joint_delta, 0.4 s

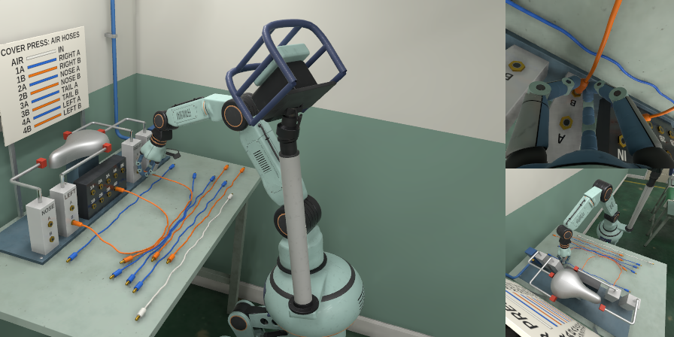R joints 17 20 85 14 43 -115, 601 -151 59, 36 -1 -93, 0 100 -1, 7, tips 0 -24 146, 3 0 145, -7 1 148. Torso joints 84. Base. Camera -206 1296 919, 23 -87 -44, -95 -30 10

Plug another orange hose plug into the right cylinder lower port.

R496521468494510510519t500525486i470484471m536483467 B500500500
